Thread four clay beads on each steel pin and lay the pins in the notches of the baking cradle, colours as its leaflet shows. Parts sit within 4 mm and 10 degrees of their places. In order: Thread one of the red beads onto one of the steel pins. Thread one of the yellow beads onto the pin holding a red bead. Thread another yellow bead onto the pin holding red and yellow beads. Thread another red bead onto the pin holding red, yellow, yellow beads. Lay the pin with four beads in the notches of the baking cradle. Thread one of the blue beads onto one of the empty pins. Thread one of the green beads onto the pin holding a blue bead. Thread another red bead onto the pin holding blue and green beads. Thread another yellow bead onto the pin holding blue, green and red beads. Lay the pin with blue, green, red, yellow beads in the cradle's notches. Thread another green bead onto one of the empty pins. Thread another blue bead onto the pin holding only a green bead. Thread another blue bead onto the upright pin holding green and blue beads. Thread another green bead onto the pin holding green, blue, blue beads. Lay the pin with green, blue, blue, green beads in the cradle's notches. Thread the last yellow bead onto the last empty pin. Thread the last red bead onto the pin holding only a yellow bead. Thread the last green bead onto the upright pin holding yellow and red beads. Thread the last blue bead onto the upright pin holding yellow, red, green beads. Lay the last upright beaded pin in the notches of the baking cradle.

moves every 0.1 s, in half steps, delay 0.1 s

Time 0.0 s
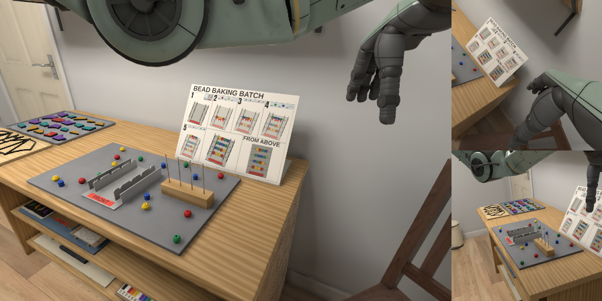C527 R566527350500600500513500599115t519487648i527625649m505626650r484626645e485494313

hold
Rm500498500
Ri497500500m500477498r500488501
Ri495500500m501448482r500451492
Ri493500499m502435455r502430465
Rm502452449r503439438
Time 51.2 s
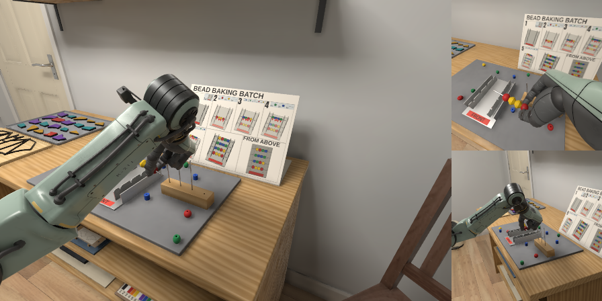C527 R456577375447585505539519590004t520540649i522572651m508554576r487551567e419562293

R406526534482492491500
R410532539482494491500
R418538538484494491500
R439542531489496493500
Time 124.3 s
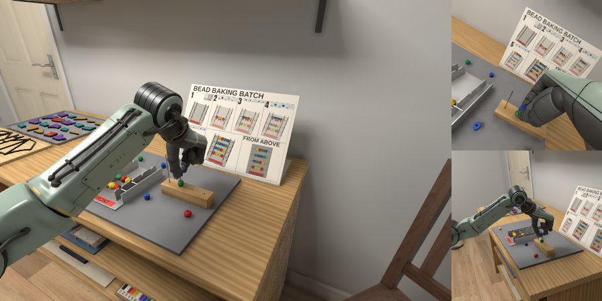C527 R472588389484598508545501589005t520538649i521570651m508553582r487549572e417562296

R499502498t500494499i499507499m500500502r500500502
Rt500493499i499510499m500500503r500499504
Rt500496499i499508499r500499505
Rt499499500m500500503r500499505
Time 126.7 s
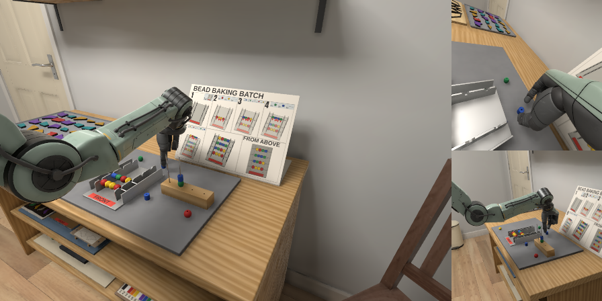C527 R448598429483599496478500597016t519532649i521581650m508552590r487548579e428547328

R500516500t500505500i500496500
R499534498
R499530498t500505500i500496500
R500514500t500505500i500495500
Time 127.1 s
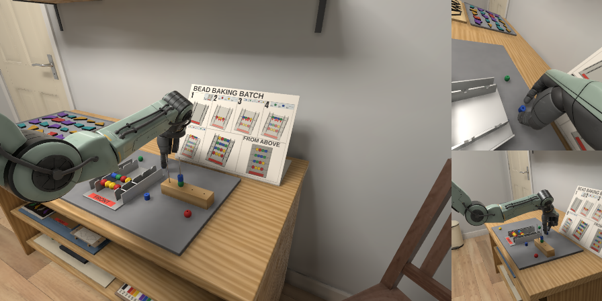C527 R448602429483598496478500597011t519535649i521578650m508552590r487548579e428547328

R500504500t500504500
Rt500505500i500495500
R500504500t500505500i501495500
Rt500506500i501495500
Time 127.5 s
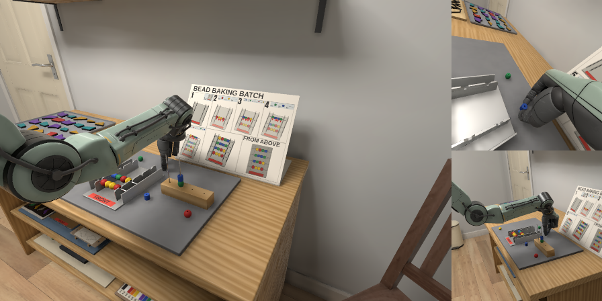C527 R448604429483599496478500597005t519539649i521574650m508552590r487548579e428547328

Rt500502499i500499500
Rt500506498i500496499m500500499r500500499
Rt500507497i500495498m500500496r500500497
Rt500508498i501494498r500500496
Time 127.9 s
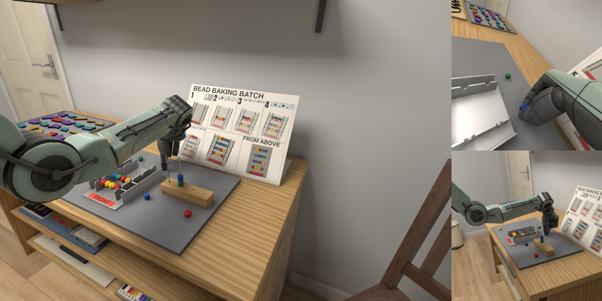C527 R448604429483599496478500597003t520540649i521572651m508552589r487548579e428547328

Ri501494498m500500496
R500502500m500500496r500500497
Rm500500496r500500497
R500498500m500500496r500500497
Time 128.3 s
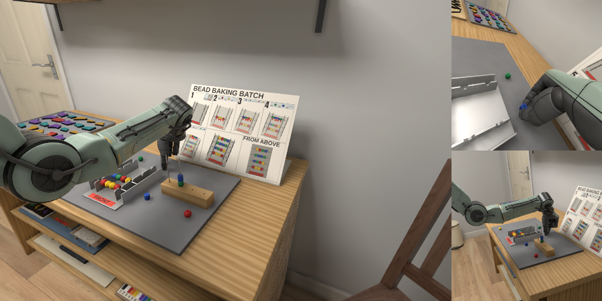C527 R448604429483599496478500597002t520541649i521571650m508553585r487548575e428547328

R500494500
R507472496500504500500t501505499i501496499m500500498r500501498
R518444490500510500500r499502499
R535432478501518502500m500500501r500501500
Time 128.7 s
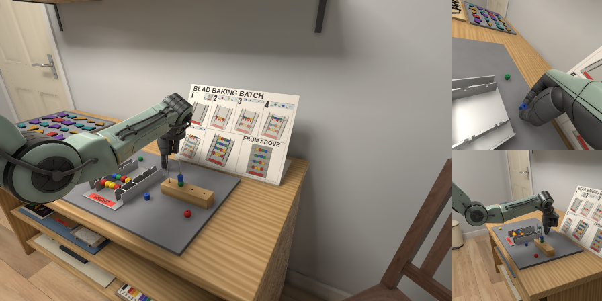C527 R449601429483599496479500598002t519541649i521571650m508553581r487548572e428547327

R549432465501526502500t500505499
R554436454498528501500
R556440446498530501500t500506499i500495499r500500501
R554444440498532501500t501506498i501494498
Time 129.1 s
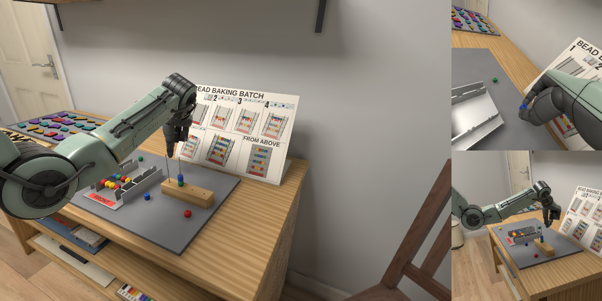C527 R459586421483598500497499600002t520541649i522571650m508553581r487549572e429550322

R550446435498532501500t501507498i501493498m500500499r500501499
R544450428498532501500m500500498
R540454423498532501500
R534458419498530501500
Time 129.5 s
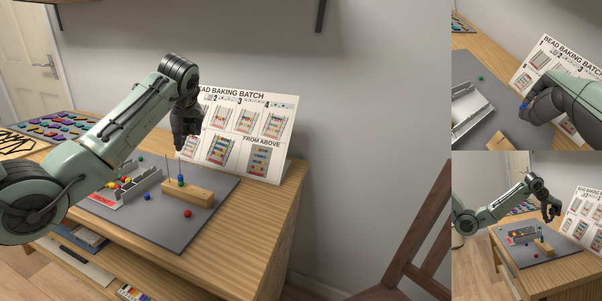C527 R470573407483598505522499598002t520541649i522571650m508553581r487550571e429554313

R526466415497528499500
R516490427498522501500
R508512447498516501500
R503516472
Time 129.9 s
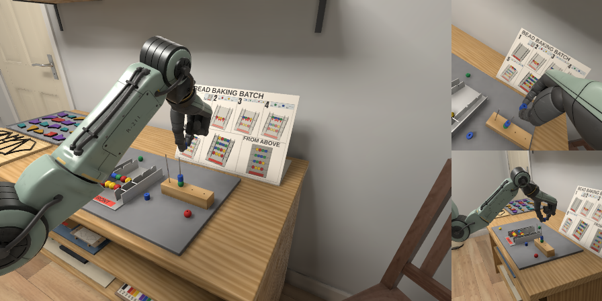C527 R476567390484598509542499591002t520541649i522571650m508553580r487550571e426558304

R501508491498502501500t501506499i500495499r500500499
Rt501505499
Rm500500501r500500501
Rt501504499
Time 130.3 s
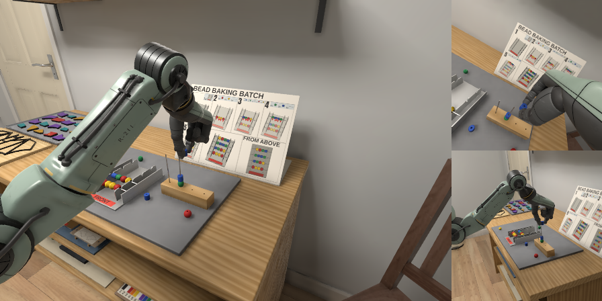C527 R476569386484598508545500589002t520542649i521572651m508553580r487550570e424559301

R489500504m500500502r500499502
R478502510
R479504511
R485506507
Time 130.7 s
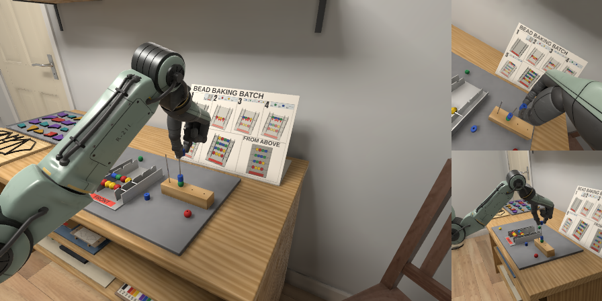C527 R474569387484598508545500589002t520541649i521572651m508553581r487550572e423560301

R492508503
R498510501
R501512502
R500512500
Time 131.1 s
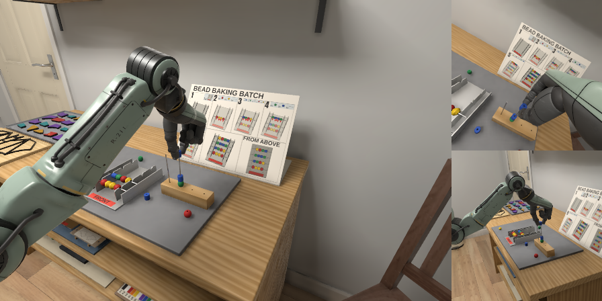C527 R472571388484598508545500589002t520541649i521572651m508553582r487549572e421560301

R500508500
R500504500
hold
hold
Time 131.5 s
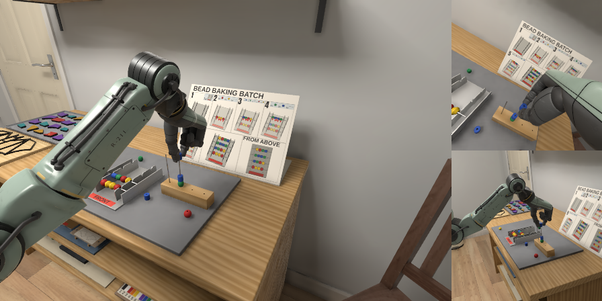C527 R472573388484598508545500589002t520541649i521572651m508553582r487549572e421560300

R498526501t500504499i501496499
R497552499t500502499i500498499
R497558499t500499500i500501500
R498550501
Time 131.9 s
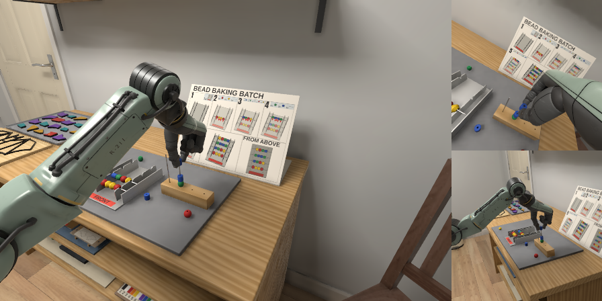C527 R472579388484598508545500589002t520541649i521572651m508553582r487549572e419561298

R497530499t500499500i500501500
Rt500499500i500501500
Rt500497500i499503500
R500500500t500495500i499506500m500500502r500500502
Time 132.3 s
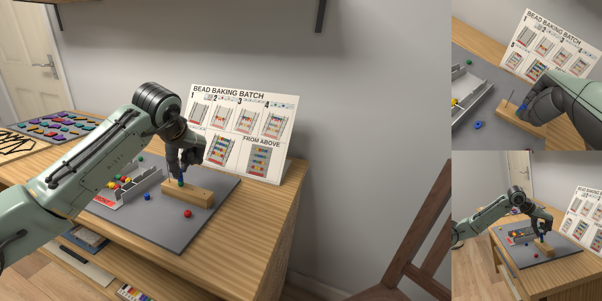C527 R471585388484598508545500589005t520539649i521573651m508553582r487549572e417562296

Rt500493500i499507500m500500503r500499504
Ri500504500m500501504r500499505
Rt500498500m500500503r500499505
Rm500500503
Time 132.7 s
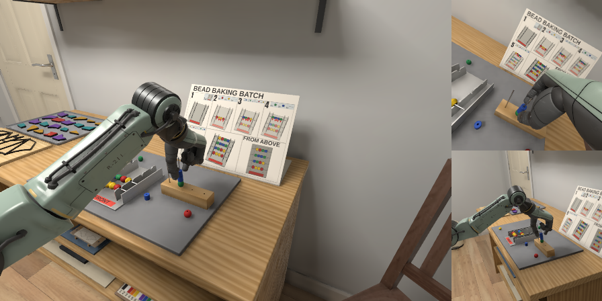C527 R471586388484598508545500589014t520533649i520579651m508553585r487549576e417562296

R500496500
R500476500t499498499i499502499m500500502
R499450503m500500502r500500501
R489428512t500498500
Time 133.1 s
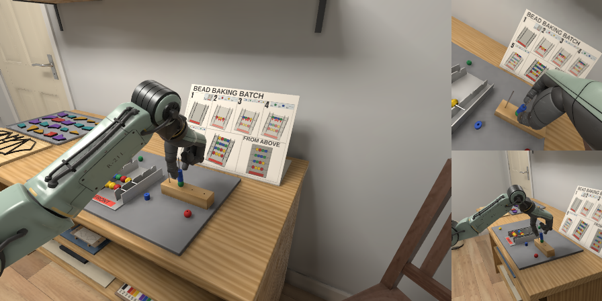C527 R471583388484598508545500589015t520533649i521580650m508553588r487548579e417562296

R475418527
R457436548
R440464566498500501500
R432494575
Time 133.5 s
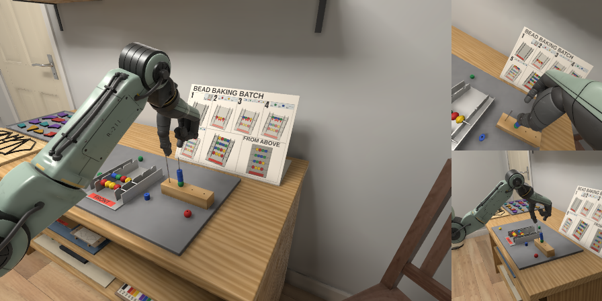C527 R466568394485598508545500589018t519531649i520581650m508553589r487548580e421559304

R431514576
R432528573
R434538573
R435544570502506499500
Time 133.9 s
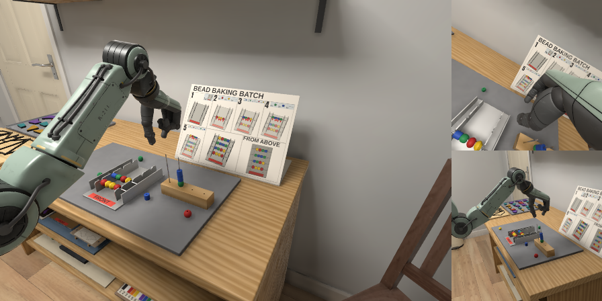C527 R450570411484599507545501589017t520531649i520581650m508553589r487548580e417558312

R436548568502514499500
R438554567502522499500
R439558565502530499500
R441562562502534499500
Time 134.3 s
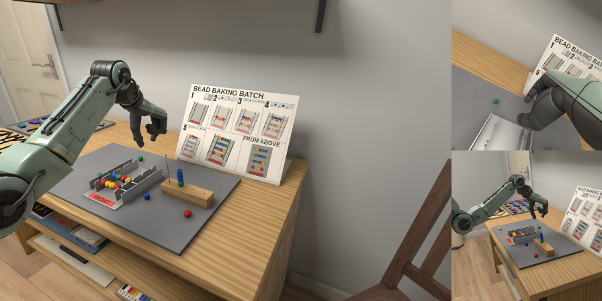C527 R436580426485599508554501584017t520531649i520581650m508553589r487548580e411556317

R446566558502532499500
R460564543502524499500
R475554527504514499500
R489532512
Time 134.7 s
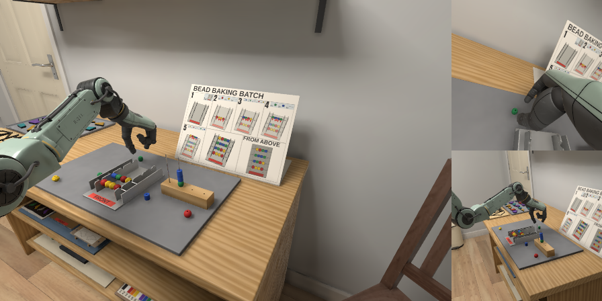C527 R425594439488599511571501570017t520531649i520581650m508553589r487548580e404554324

hold
hold
hold
R501520497t500503500
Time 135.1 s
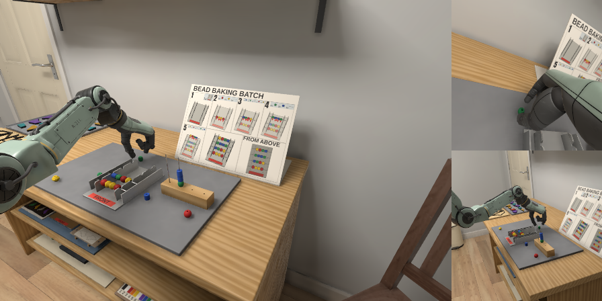C527 R423598441488599513573500568017t520531649i520581650m508553589r487548580e403554324

R503538497t500507500i501497501
R503530497
R502512499t500506499i501496500
Rt500505500i500494500
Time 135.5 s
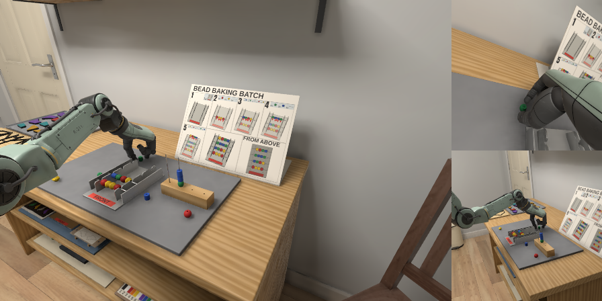C527 R424604440488598513573500568011t520536649i521580651m508553589r487548580e403554323

R499504498t500505500i500494500
Ri500494500
Rt500505500i501493500
Rt499502499i500497499
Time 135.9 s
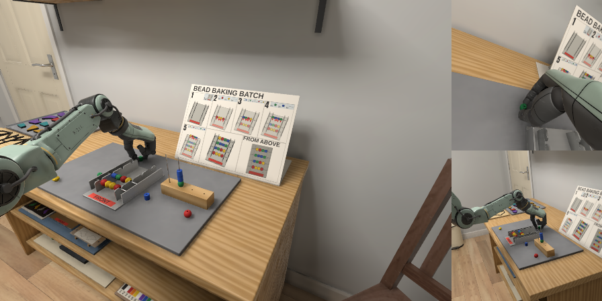C527 R423604440488598513573500568004t520540649i521574651m508553589r487548580e403554323

Rt500506498i501495498m500500499r500500498
Rt500507497i501494497m500500496r500500496
Rt500508498i501494498
Rm500500496r500500496
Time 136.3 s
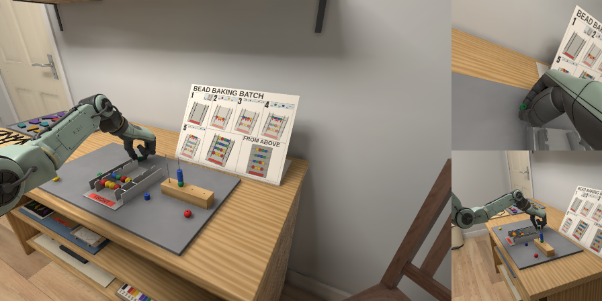C527 R423604440488598513573500568003t520540649i521572650m508553588r487548578e403554323

R502500499m500500496r500500497
R504492499m500500496r500500497
R511468496500498500500t501507498m500500496r500501497
R523444488500496500500
